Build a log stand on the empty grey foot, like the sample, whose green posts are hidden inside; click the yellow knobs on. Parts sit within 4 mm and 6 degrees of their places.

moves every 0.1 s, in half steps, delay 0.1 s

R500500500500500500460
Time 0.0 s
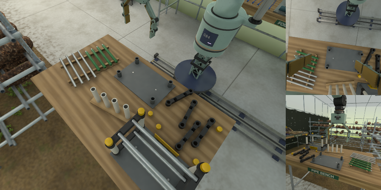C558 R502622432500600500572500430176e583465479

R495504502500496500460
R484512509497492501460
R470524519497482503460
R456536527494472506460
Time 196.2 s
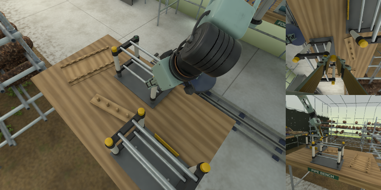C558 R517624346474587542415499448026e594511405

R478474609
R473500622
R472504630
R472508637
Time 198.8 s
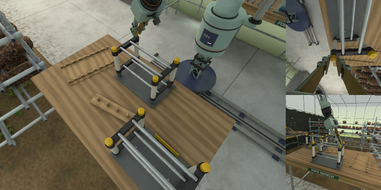C558 R498628437474586543414500449026e585473457

R500512500
R500512500
R500512500
R500512500
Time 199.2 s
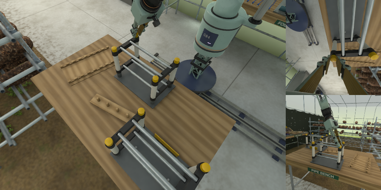C558 R498630437474586543414500448026e584474456

R500512500
R500500500
hold
hold
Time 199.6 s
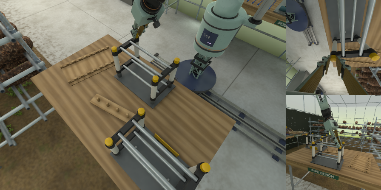C558 R499631437474586543414500448026e584475456

hold
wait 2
R500500500500500500521
hold
hold
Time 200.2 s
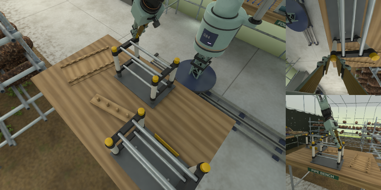C558 R498631437474586543414500448026e584475456

hold
hold
hold
hold
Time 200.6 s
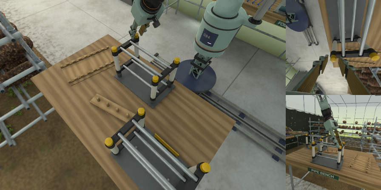C558 R498631437474586543414500448048e584475456

R501490498
R501472498
R502444501
R505418504
R516402510
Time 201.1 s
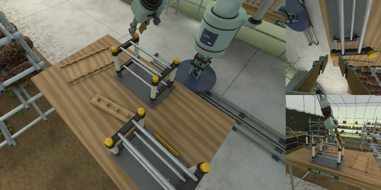C558 R499625437474586543414500448048e586472458

R528400516
R536418519
R534442519
R522466514
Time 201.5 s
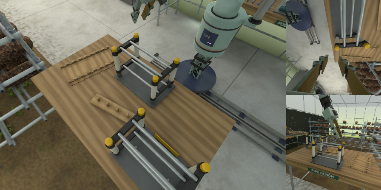C558 R504606439473587542415499448048e597463467

R514482509
R507492505
hold
hold
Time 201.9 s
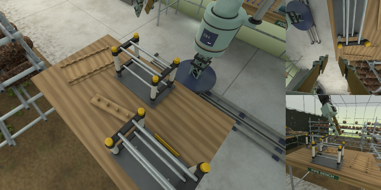C558 R507601442474587542414499448048e601460470

hold
hold
hold
hold
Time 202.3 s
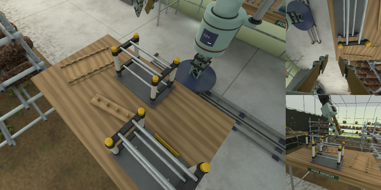C558 R507601442474587543414500448048e601460470

hold
hold
hold
hold
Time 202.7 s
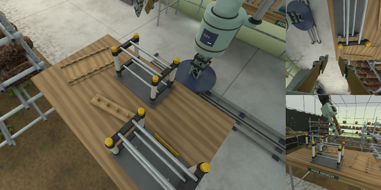C558 R507601442474586543414500448048e601460470

hold
hold
hold
hold
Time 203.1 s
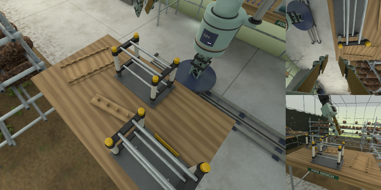C558 R507601442474586543414500448048e601460470

done
